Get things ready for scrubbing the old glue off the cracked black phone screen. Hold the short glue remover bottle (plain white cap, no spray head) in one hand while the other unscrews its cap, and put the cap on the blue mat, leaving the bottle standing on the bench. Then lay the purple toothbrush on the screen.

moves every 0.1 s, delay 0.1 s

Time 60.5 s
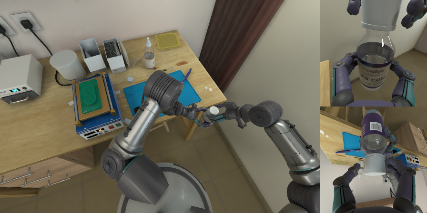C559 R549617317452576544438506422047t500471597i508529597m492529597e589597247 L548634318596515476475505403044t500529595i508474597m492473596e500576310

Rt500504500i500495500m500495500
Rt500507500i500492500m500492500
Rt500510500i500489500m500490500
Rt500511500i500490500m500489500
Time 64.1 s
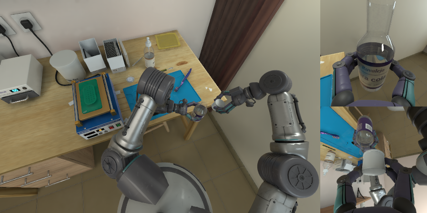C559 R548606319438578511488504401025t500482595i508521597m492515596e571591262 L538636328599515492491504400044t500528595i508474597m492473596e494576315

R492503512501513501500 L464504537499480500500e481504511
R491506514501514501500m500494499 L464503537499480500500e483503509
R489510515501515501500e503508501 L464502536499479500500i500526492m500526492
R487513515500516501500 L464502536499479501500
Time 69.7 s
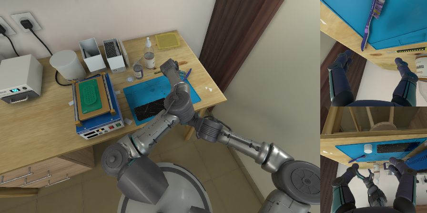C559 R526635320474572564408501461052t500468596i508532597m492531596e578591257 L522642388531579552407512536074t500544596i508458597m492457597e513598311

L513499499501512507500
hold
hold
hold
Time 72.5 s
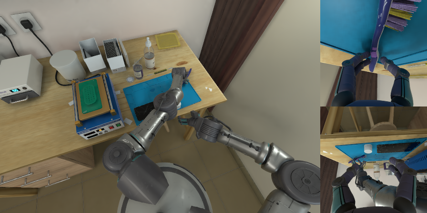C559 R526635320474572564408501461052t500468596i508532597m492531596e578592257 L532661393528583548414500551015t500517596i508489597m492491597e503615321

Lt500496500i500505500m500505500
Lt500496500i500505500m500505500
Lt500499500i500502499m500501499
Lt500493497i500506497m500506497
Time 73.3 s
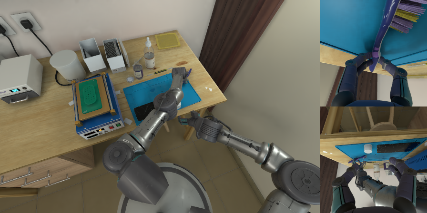C559 R526635320474572564408501461052t500468596i508532597m492531596e578592257 L532661393528583548414500551007t500513595i508494596m492495596e503615321

hold
L500498500i500513494
L500492500
L500485500
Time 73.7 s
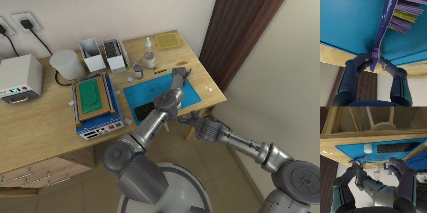C559 R526635320474572564408501461052t500468596i508532597m492531596e578591257 L532660393528583548414500551007t500513595i508494597m492495596e503615320

L500480500
L500479500
L500486500
hold
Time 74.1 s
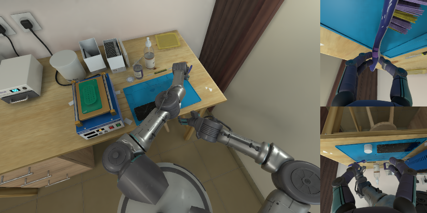C559 R526635320474572564408501461052t500468596i508532597m492531596e578592257 L532653393528583548414500551007t500513595i508494597m492495596e505611320

hold
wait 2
L493500494500502500500
L486501487500504500500
L476501477500507500500
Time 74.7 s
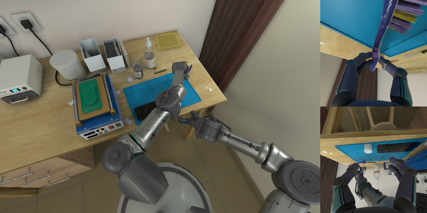C559 R526635320474572564408501461052t500468596i508532597m492531596e578591257 L531652392528583547414500551007t500513595i508494597m492495596e506609318

L467502470500510500500
L461502466500513500500e513482482
L458501464500514500500e504480491
L457499464500515501500e495472497
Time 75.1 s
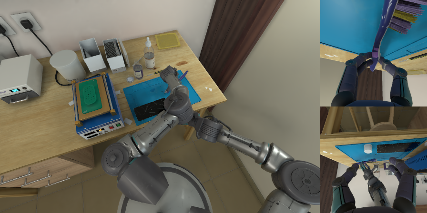C559 R526635321474572564408501461052t500468596i508532597m492531596e578592257 L519653381535583543422501563007t500513595i508494597m492495596e514601310

L458500463500516501500e489473503
L459501462500516500500
L459502462500516500500
L460503461500517501500
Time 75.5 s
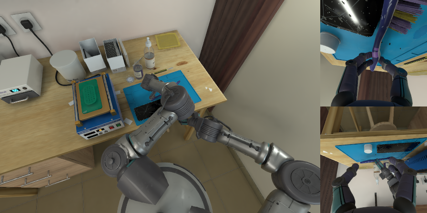C559 R526635321474572564408501461052t500468596i508532597m492531596e578592257 L504653367543583536436500577007t500513595i508494597m492495596e511591310

L463505462500516501500
L470509468500512500500
L477513475500508500500
L486513485500505500500
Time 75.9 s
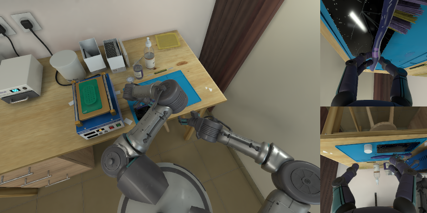C559 R526635321474572564408501461052t500468596i508532597m492531596e578592257 L487656349550583525456500590007t500513595i508494597m492495596e505590315

L494511493
L498507498
L499502499500500501500
L500501500
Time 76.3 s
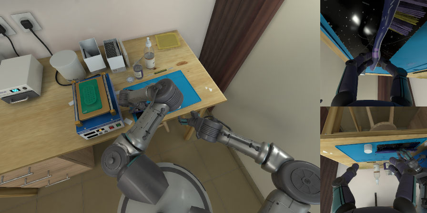C559 R526635321474572564408501461052t500468596i508532597m492531596e578592257 L483660345551583522460500592007t500513595i508494596m492495596e503593318

hold
L500500500
hold
hold
L500500500
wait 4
Lt500486494i500512494m500510495
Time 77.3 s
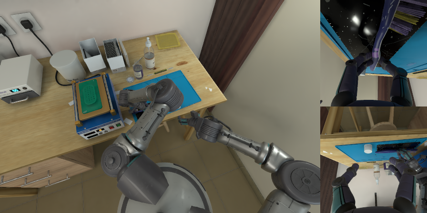C559 R526635321474572564408501461052t500468596i508532597m492531596e578592257 L483660345550583522460500592007t500513595i508494596m492495596e503593318

Lt500493498i500506498m500505498
Lt500501500i500500501m500500501
Li500499500m500499500
hold
Lt500500499i500498500m500498500
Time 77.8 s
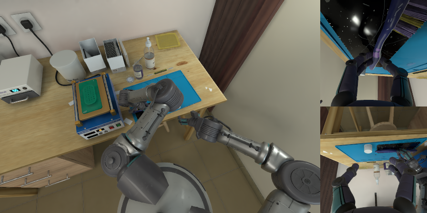C559 R526635321474572564408501461052t500468596i508532597m492531596e578592257 L483660345550583522460500592009t500515596i508494597m492495597e503593318

Lt500501500i500497500m500498500
Lt500505500i500492500m500494500
Lt500510500i500484500m500487500
Lt500510500i500481499m500486500
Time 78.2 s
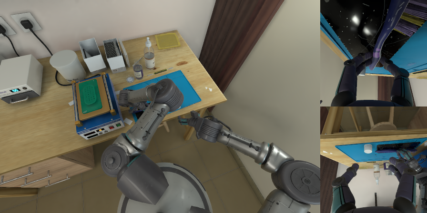C559 R526635320474572564408501461052t500468596i508532597m492531596e578592257 L483660345550583522460500592013t500517595i508491596m492492596e503593318

Lt500506500i500482499m500489500
Lt500501500i500487499
Li500499501
L500494500t500498500i500505501
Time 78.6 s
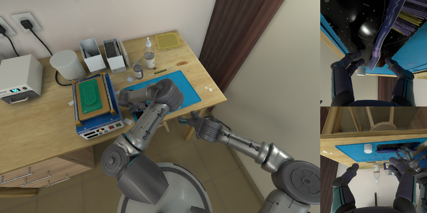C559 R526635320474572564408501461052t500468596i508532597m492531596e578592257 L483660345550583522460500592038t500525595i508472595m492479597e503593318

L499486500
L498476499
L496467498
L494461497
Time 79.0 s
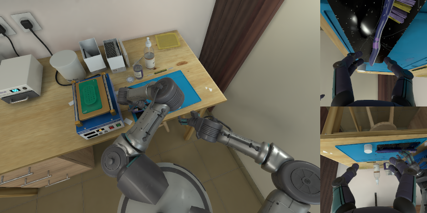C559 R526635320474572564408501461052t500468596i508532597m492531596e578592257 L482655345550583522460500592035t500524595i508476596m492478597e504589316

L493460497
L493465497
L495472497
L497482498
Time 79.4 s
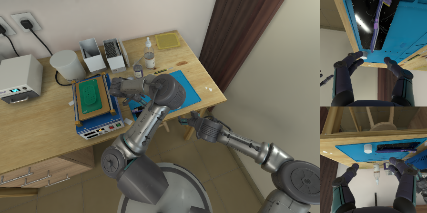C559 R526635321474572564408501461052t500468596i508532597m492531596e578592257 L480639344550583522460500591035t500524595i508477596m492478597e503579311

hold
hold
hold
L500500500
hold
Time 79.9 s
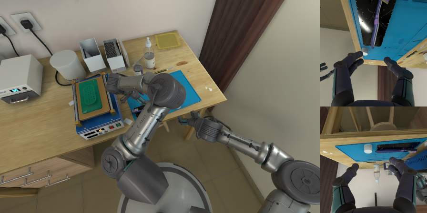C559 R526635320474572564408501461052t500468596i508532597m492531596e578592257 L479634343550583522460500592035t500524595i508477596m492478597e502577309

L500500501
hold
hold
hold
hold
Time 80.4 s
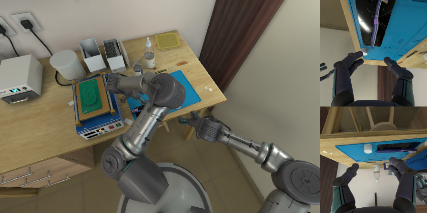C559 R526635320474572564408501461052t500468596i508532597m492531596e578592257 L479634344550583522460500592035t500524595i508477596m492478597e502577309

hold
hold
hold
hold
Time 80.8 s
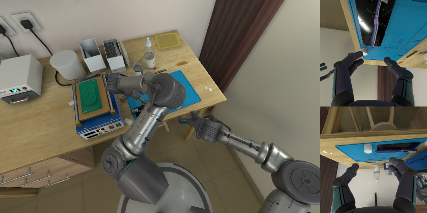C559 R526635320474572564408501461052t500468596i508532597m492531596e578592257 L479634344550583522460500592035t500524595i508477596m492478597e502577309

hold
hold
hold
hold
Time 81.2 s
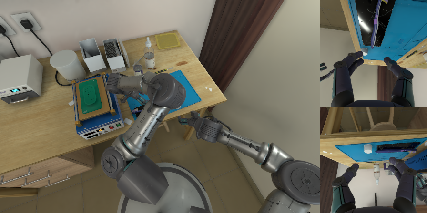C559 R526635320474572564408501461052t500468596i508532597m492531596e578592257 L479634344550583522460500592035t500524595i508477596m492478597e502577309

done
